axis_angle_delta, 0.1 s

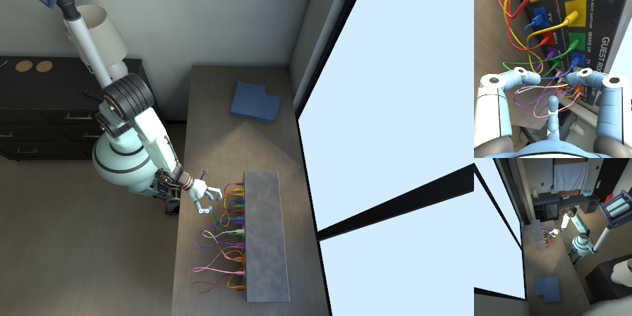R 330 -365 197, 59 -44 -68, 18 -75 64, 43, tips 0 -30 133, 26 15 132, -25 15 133. Base. Camera 324 -648 1208, 13 43 -89, 98 -20 5

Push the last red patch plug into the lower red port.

position: -0.8 0.2 3.0; gripper: 4.3; thumb: 0.0 0.0 0.0; index: 0.0 0.0 0.1; middle: 0.0 0.0 0.0
base: 0.0 0.0 0.0
